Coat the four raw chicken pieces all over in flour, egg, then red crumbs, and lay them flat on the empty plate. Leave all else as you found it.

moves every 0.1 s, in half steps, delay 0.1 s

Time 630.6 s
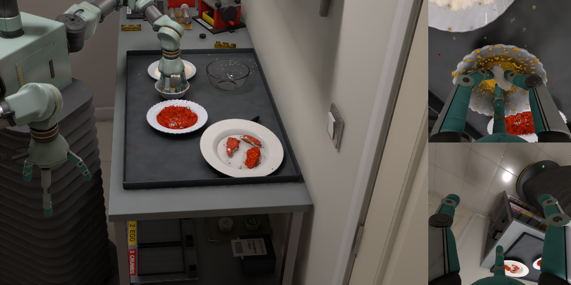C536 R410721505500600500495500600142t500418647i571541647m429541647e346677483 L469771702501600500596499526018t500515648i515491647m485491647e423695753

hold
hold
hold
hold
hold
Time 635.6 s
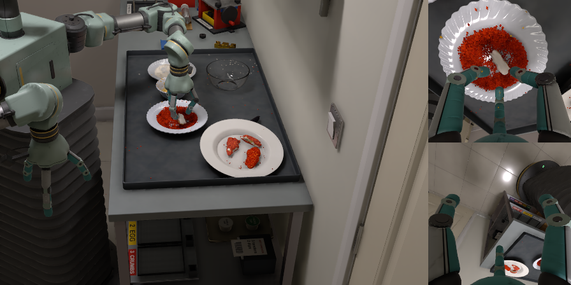C536 R410721505500600500495500600142t500418647i571541647m429541647e345678483 L478761654500600500599500515042t500530647i525486647m475485647e462706723

hold
hold
hold
hold
hold
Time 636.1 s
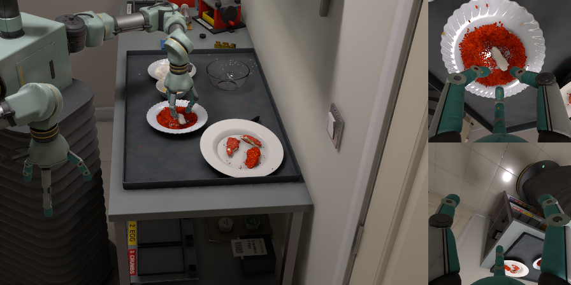C536 R410721505500600500495500600142t500418647i571541647m429541647e345678483 L477760654500600500599500515042t500530647i525486647m475485647e462706722

hold
hold
hold
hold
hold
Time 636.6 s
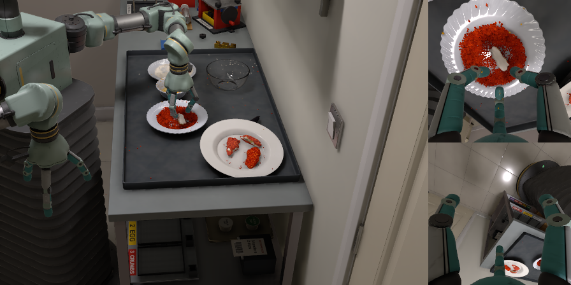C536 R410721505500600500495500600142t500418647i571541647m429541647e345678483 L478760654500600500599500515042t500530647i525486647m475485647e463706722

hold
hold
hold
L503500503500486500500t500498499i497502499m503502499
L509504508501468502500
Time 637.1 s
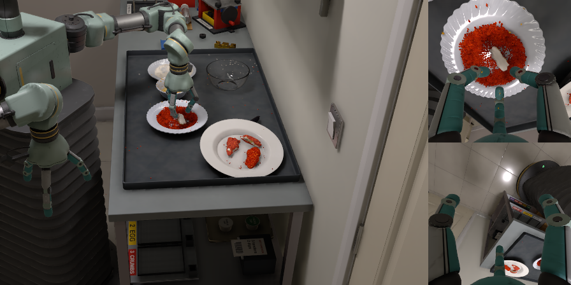C536 R410721505500600500495500600142t500418647i571541647m429541647e345678483 L477760654500600500599500515042t500530647i525486647m475485647e463706722

L519508513501438502500i498501499
L527514518501412504500t500499500i499501500
L533516523502394506500i499500500
L535518524502388506500t500500501i502499501m498499501
L533518523502396506500
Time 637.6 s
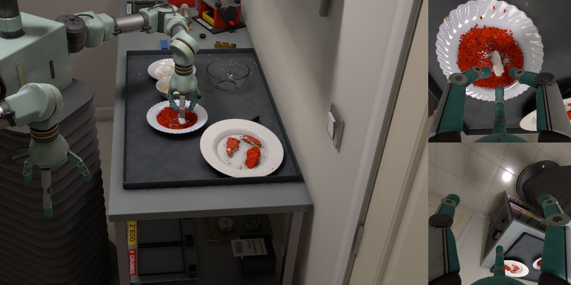C536 R410721505500600500495500600142t500418647i571541647m429541647e345678483 L481762656498600500584502555036t500527646i522487646m478487646e462708723

L527520518503412503500
L517524513503440501500
L509528508503466501500
L501522502501486502500
L496516499499496504500
